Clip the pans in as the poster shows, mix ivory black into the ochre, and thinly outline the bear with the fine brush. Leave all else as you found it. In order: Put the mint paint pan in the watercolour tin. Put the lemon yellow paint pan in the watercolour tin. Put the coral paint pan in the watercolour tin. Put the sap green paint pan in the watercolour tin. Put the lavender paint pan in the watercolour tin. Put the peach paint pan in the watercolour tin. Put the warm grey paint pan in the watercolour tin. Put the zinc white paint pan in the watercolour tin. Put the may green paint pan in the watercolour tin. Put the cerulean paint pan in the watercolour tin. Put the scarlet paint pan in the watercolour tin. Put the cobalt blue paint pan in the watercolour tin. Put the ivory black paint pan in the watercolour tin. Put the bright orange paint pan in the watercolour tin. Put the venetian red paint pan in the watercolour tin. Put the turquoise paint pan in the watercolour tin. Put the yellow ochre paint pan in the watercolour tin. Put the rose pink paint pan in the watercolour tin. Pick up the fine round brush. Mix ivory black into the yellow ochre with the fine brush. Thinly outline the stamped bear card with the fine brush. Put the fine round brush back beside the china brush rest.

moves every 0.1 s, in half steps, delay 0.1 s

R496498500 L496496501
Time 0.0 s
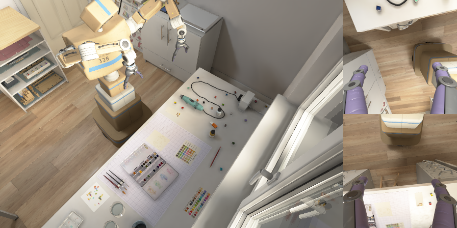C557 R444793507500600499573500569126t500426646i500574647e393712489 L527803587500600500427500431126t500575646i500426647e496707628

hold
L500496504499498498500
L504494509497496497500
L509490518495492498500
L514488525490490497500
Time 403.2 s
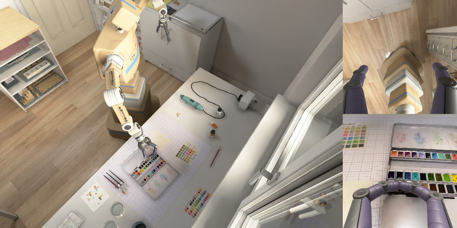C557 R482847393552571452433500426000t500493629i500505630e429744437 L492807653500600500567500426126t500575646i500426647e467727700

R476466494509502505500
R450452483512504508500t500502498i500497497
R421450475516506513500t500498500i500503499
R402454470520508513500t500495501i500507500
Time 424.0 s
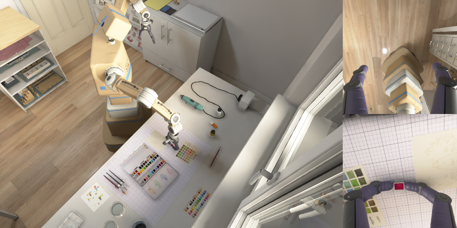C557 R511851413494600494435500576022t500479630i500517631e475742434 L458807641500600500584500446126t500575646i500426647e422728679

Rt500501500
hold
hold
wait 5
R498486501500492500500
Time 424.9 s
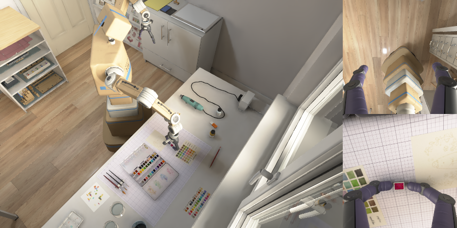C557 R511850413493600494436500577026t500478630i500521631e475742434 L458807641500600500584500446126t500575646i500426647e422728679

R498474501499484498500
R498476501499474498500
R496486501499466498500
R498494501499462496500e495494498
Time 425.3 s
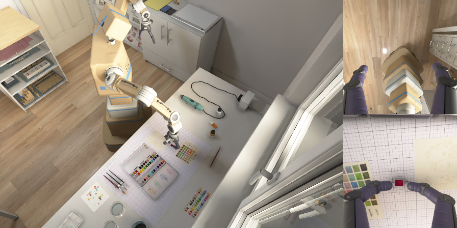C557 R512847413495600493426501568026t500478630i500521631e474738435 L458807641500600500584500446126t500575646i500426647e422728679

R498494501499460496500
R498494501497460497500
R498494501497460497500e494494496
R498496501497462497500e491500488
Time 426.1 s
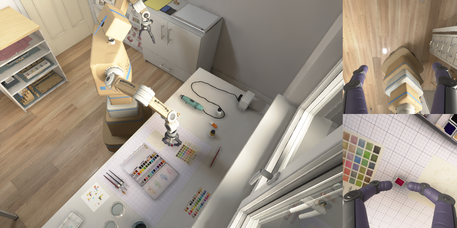C557 R512846413503599489402505518026t500478630i500521631e471735433 L458807641500600500584500446126t500575646i500426647e422728679

R496496500495462498500
R498496501495462498500
R498496501493462499500e493498494
R498496501493460499500
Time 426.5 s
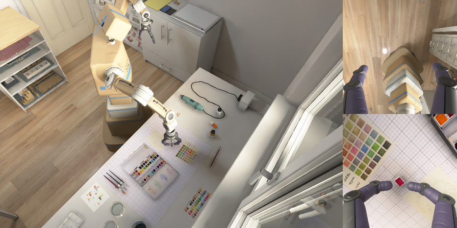C557 R512846413508599487401507490026t500478630i500521631e469734432 L458807641500600500584500446126t500575646i500426647e422728679

R497496499493462499500
R498494501493462499500
R498494501494462500500
R498496501492462501500e497500497
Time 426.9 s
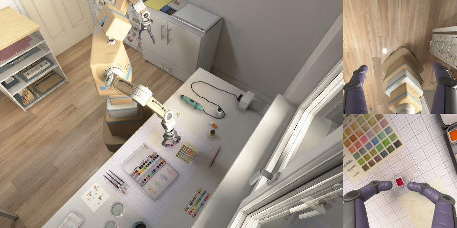C557 R512846413513598485409506460026t500478630i500521631e468732432 L458807641500600500584500446126t500575646i500426647e422728679

R498498501491462499500e490506487
R498496501491462499500
R498496501491462499500
R496496501492468501500
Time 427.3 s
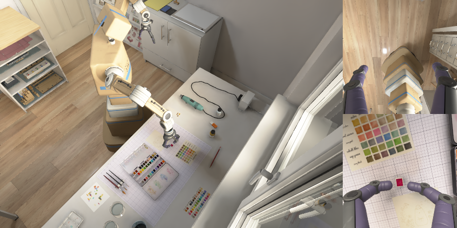C557 R512845413517597483421503439026t500478630i500521631e466732430 L458807641500600500584500446126t500575646i500426647e422728679

R497496499494474500500
R498496501496484500500
hold
hold
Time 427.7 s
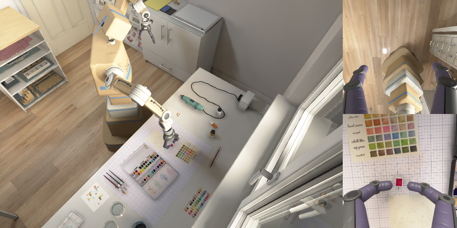C557 R512845413519596482432500427026t500478630i500521631e466731431 L458807641500600500584500446126t500575646i500426647e422728679

hold
R500510500500504500500
R500522500500508500500
R500524500
R499516503
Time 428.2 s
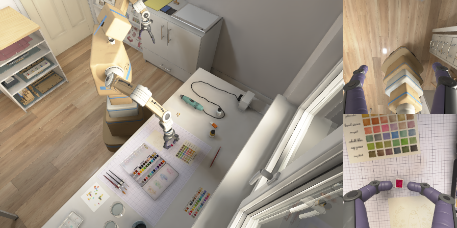C557 R512848413519596481430500429026t500478630i500521631e468733431 L458807641500600500584500446126t500575646i500426647e422728679

R499508503
hold
hold
Rt500505500i500495500
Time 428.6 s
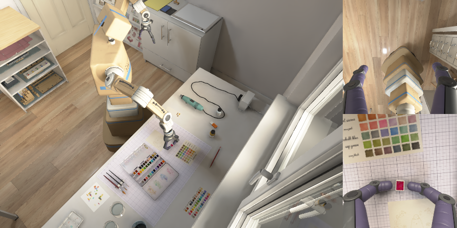C557 R513851413518596481429500429026t500478630i500521631e469735431 L458807641500600500584500446126t500575646i500426647e422728679

hold
Rt500505500i500495500
Rt500503500i500495500
Rt500502500i500495500
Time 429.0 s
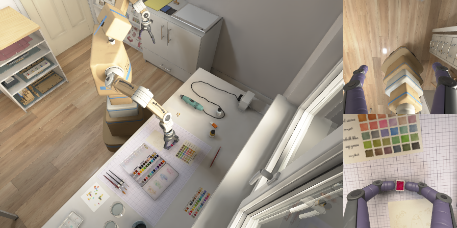C557 R513851413518596481429500429016t500484630i500516631e469735431 L458807641500600500584500446126t500575646i500426647e422728679

Rt500502500i500495500
Rt500499499i500499499
hold
hold
Rt500502500i500498499
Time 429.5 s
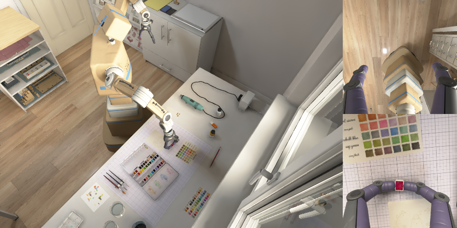C557 R513851413518596481429500429014t500483630i500514631e469735431 L458807641500600500584500446126t500575646i500426647e422728679

hold
hold
R497482499
R497466499
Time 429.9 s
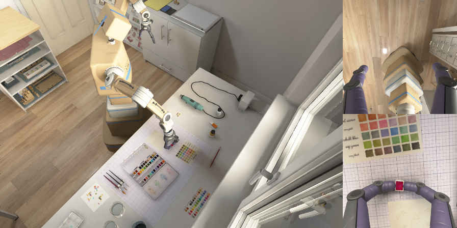C557 R513851413518596481429500429013t500484630i500514630e469735431 L458807641500600500584500446126t500575646i500426647e422728679

R498458501
R498462501
R498476501
hold
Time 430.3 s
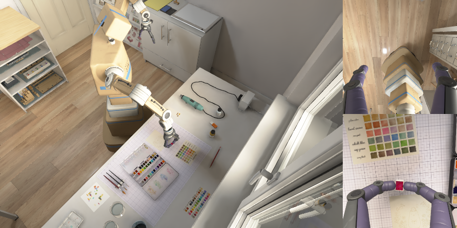C557 R512844413519596481429500429013t500484630i500514630e466731431 L458807641500600500584500446126t500575646i500426647e422728679

hold
R488482492
R477466479
R449468454500498500500
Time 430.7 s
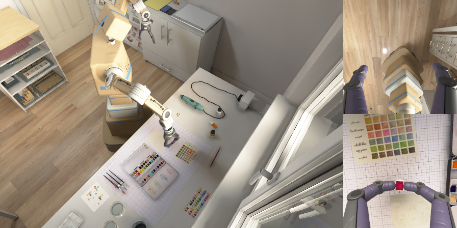C557 R512842412518596481429500429013t500484630i500514630e465729431 L458807641500600500584500446126t500575646i500426647e422728679

R428484432
R414496420500498500500
R413500416500498500500
R414502418
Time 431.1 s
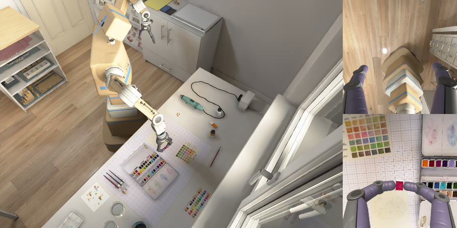C557 R499838400519596482430500428013t500484630i500514630e453726424 L458807641500600500584500446126t500575646i500426647e422728679

R414502418500498500500
R412502421
R412502421498498501500
R412502421
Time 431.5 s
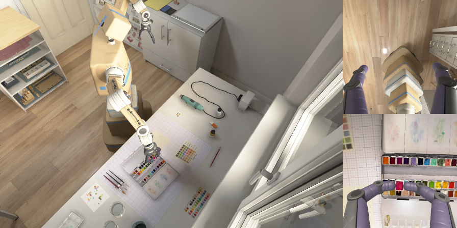C557 R479840381519597483431501427013t500484630i500514630e439727417 L458807641500600500584500446126t500575646i500426647e422728679

R414502418498498501500
R418504425
R426506433498498501500
R447514452
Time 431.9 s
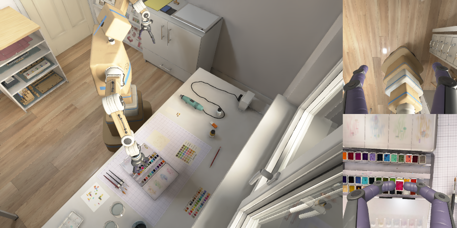C557 R463841365519597483432500426013t500484630i500514630e432732413 L458807641500600500584500446126t500575646i500426647e422728679

R467518472
R485512489
hold
hold
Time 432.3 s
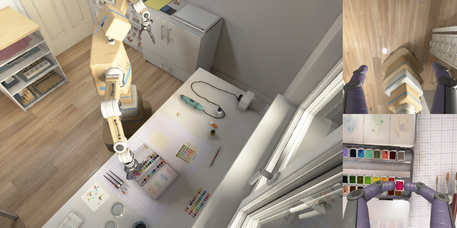C557 R457844360519597482433500426013t500484630i500514630e431735411 L458807641500600500584500446126t500575646i500426647e422728679

hold
R501504502
R501512502
R501514502
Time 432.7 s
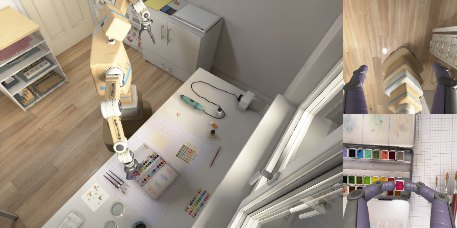C557 R457845360519597482433499426013t500484630i500514630e431736411 L458807641500600500584500446126t500575646i500426647e422728679

R498510501
hold
hold
hold
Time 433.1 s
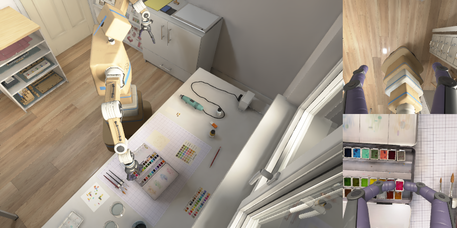C557 R457848360519597482433499426013t500484630i500514630e431738411 L458807641500600500584500446126t500575646i500426647e422728679

Ri500499500
Rt500501500i500499500
Rt500498500i500502500
Rt500497500i500503500
hold
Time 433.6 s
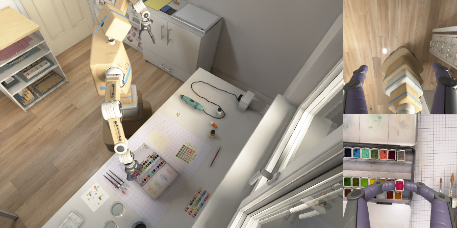C557 R457848360519597482433499426015t500483630i500515631e431738411 L458807641500600500584500446126t500575646i500426647e422728679

Rt500499500
Ri500501500
Ri500501500
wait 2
R499494503t500502499i500498499
R499492503t500504498i500495498
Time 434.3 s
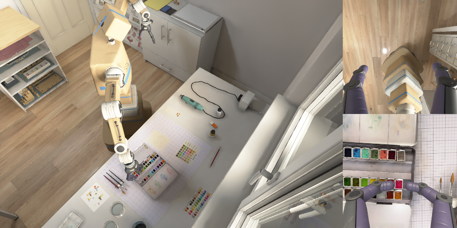C557 R457848360519597482433499426019t500482630i500517631e431738411 L458807641500600500584500446126t500575646i500426647e422728679

R499492503t500505500i500495500
R500494504i500496501
Rt500503501
Rt500500499i500498499
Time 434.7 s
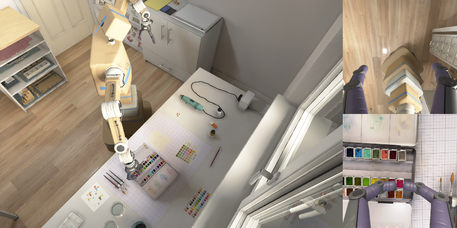C557 R457847360519597482433499426009t500487630i500512631e431737411 L458807641500600500584500446126t500575646i500426647e422728679

Rt500502498i500494497
Rt500504500i500495500
hold
Rt500503501i500497501
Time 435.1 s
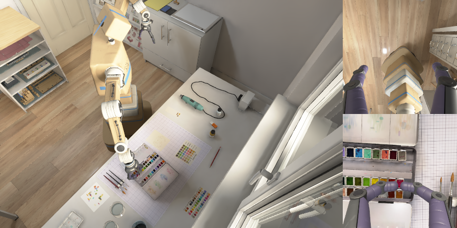C557 R457847360519597482433499426000t500490629i500508630e431737411 L458807641500600500584500446126t500575646i500426647e422728679

Rt500503501i500496501
R498498501t500504500i500497500
R498502501t500500499i500499499
R498506501t500502498i500496497
R499506503i500495497
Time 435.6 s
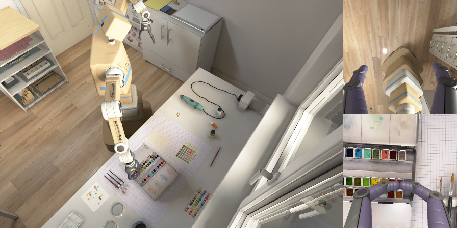C557 R457847360519597482433499426000t500493630i500506631e431737411 L458807641500600500584500446126t500575646i500426647e422728679

hold
R497500503t500503499i500495498
Rt500504498i500493497
hold
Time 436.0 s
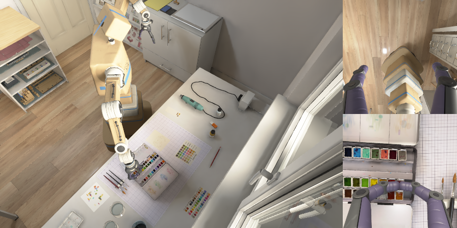C557 R457848360519596482433499426000t500493629i500505630e432738411 L458807641500600500584500446126t500575646i500426647e422728679

hold
R498476501
R499450503
R498420501
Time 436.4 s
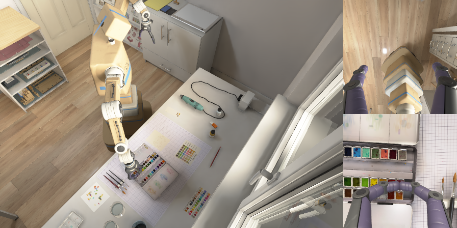C557 R457847360519597482433499426000t500493629i500505631e432737411 L458807641500600500584500446126t500575646i500426647e422728679

R498402501
R498398501502500499500
R499404503
R498424501
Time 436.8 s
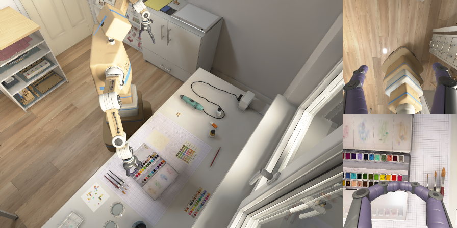C557 R457830360519596482433500426000t500493630i500505631e430725417 L458807641500600500584500446126t500575646i500426647e422728679

R498446501
R498470501t500502499i500497498
Rt500501499
Ri500498498
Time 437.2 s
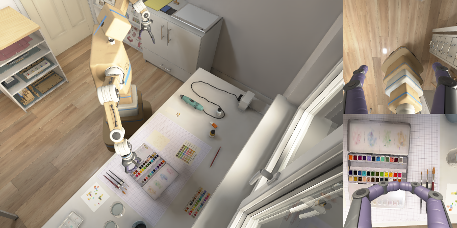C557 R457818360519597482433500426000t500492630i500505631e429718421 L458807641500600500584500446126t500575646i500426647e422728679

hold
hold
R509498496499502496500t500501499
R534504489498508490500
R570508476499518481500e496532478
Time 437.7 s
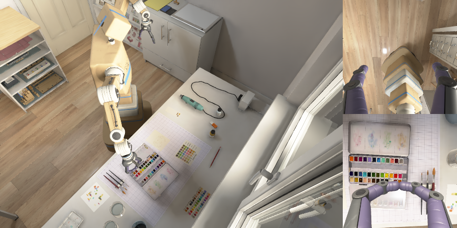C557 R459818360521596482432501427000t500492629i500505630e429719421 L458807641500600500584500446126t500575646i500426647e422728679

R606508468499528470500e491550467
R635500461500540457500e489564461
R654488460506554446500e494578459
R657472463517566439500e502590461
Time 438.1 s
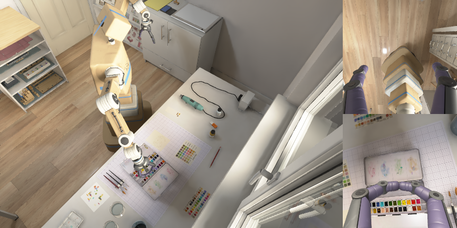C557 R483820352538589476419519444000t500492629i500505630e428728414 L458807641500600500584500446126t500575646i500426647e422728679

R643462471529574437500e509594468
R621462480541580436500e518594475
R593474491554580442500e524592484
R569488507562572450500i500498499e531584492
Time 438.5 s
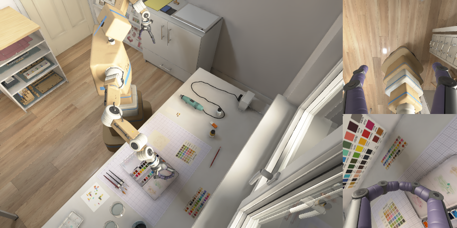C557 R512813347559575470421562499000t500492629i500505630e430747408 L458807641500600500584500446126t500575646i500426647e422729679

R549504521564560460500e532570500
R538514530561548469500e532556504
R526516533550534480500e528538506
R513510527532520489500e519522505
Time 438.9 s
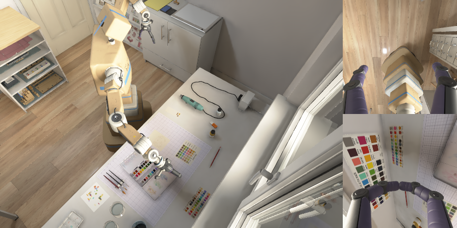C557 R522815351567571476449566555000t500492629i500505630e436761407 L458807641500600500584500446126t500575646i500426647e422728679

R504502516515508494500e508512503
Re503506501
hold
hold
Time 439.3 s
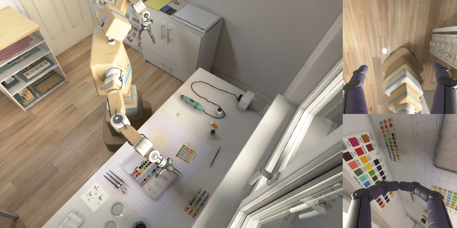C557 R524816353568571480455561565000t500492629i500505630e438764408 L458807641500600500584500446126t500575646i500426647e422729679

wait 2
R497496503
R503500512502500499500
R512510530506498500500
R526522554513494499500
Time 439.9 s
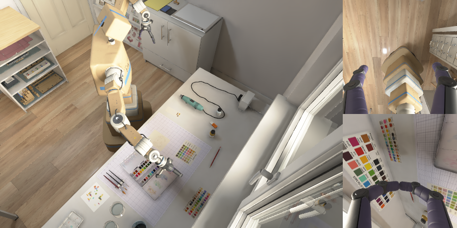C557 R524817354568571480455561565000t500492629i500505630e438764408 L458807641500600500584500446126t500575646i500426647e422728679

R541532581521490498500
R557536611527486498500e530528512
R568534639530482499500e536526514
R576530670534476499500e543524517
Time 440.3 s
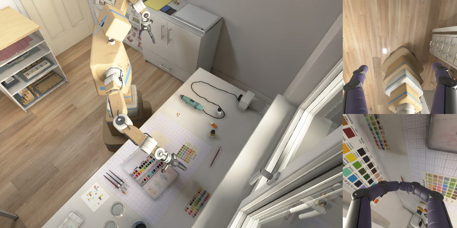C557 R532823369569572494452553570000t500492629i500505630e442769409 L458807641500600500584500446126t500575646i500426647e422728679

R577520698536470503500e553524526
R570510720535464506500e561516529
R546504723529460512500e563506533
R519502721520454518500e568496535
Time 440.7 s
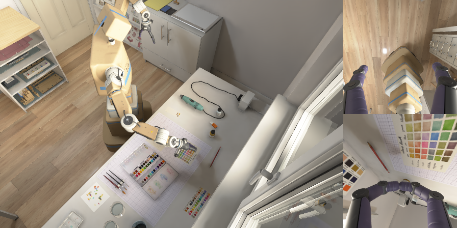C557 R548828408566571524437535569000t500492629i500505630e452773413 L458807641500600500584500446126t500575646i500426647e422728679

R494496705511450522500e565482539
R474494672501452523500e562468538
R462490625491458525500e557456540
R457488586484464524500e552448538
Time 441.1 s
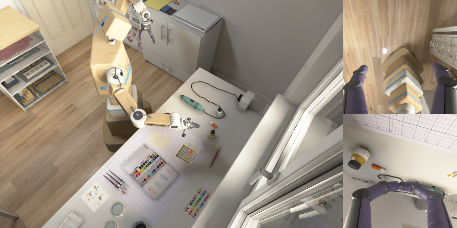C557 R548829453540578549412518544000t500492629i500505630e466767422 L458807641500600500584500446126t500575646i500426647e422728679

R456482552477470522500t500501500e543442539
R454478525472474522500e538432536
R456472503470480521500e531430539
R456466481467486520500t500501499e523432536
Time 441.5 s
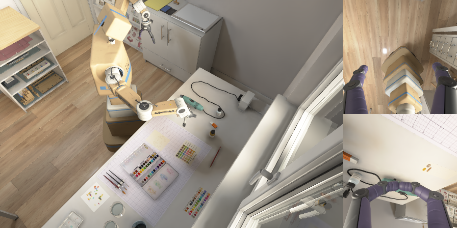C557 R540826462520588543404510525000t500492630i500505630e471758426 L458807641500600500584500446126t500575646i500426647e422728679

R459462467466492518500e513430532
R461458455467498515500e506428530
R464456448468502513500e502438527
R468456446472504511500e499448524
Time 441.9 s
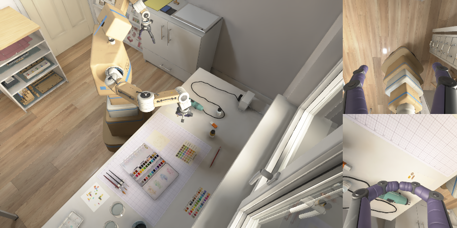C557 R531820456507597522402503518000t500492629i500505630e473744431 L458807641500600500584500446126t500575646i500426647e422728679

R470460452475506508500e498454522
R475464458479506506500e495460519
R478470468484506504500e498470516
R485478478491504504500e501480514
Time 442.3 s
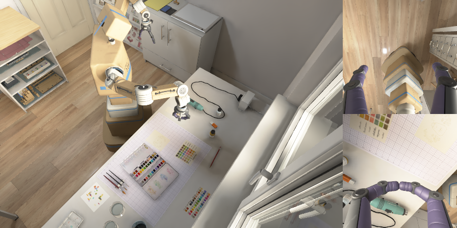C557 R525812445502600505402501521000t500492629i500505630e471734434 L458807641500600500584500446126t500575646i500426647e421728679

R491488488494502502500
hold
hold
hold
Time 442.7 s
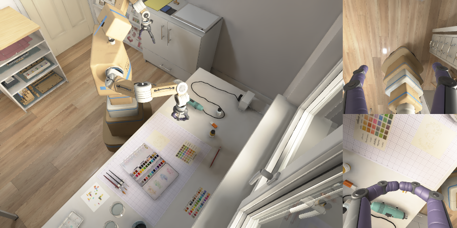C557 R524809442500600500403500523000t500492629i500505630e470731435 L458807641500600500584500446126t500575646i500426647e421728679

hold
Rt500499502i500500501
Rt500487511i500513511
Rt500464519i500539519
Rt500448516i500557516
Rt500449505i500553506
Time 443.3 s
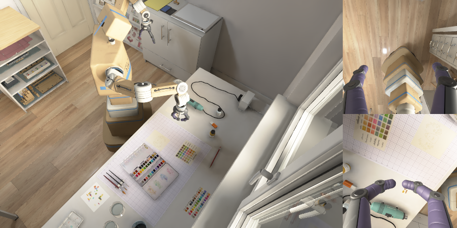C557 R524809442500600500403500523024t500477641i500518642e470731435 L458807641500600500584500446126t500575646i500426647e421728679

hold
Rt500485496i500517496
Rt500494498
Rt500498499
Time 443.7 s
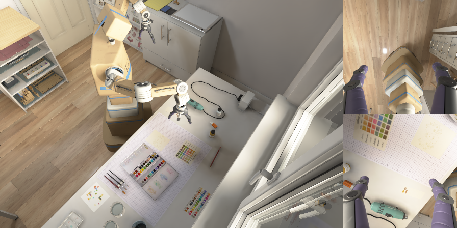C557 R524809442500600500403500523126t500427647i500571648e471731435 L458807641500600500584500446126t500575646i500426647e421728679

Ri500501499
B500499497
B501495488
B503490473
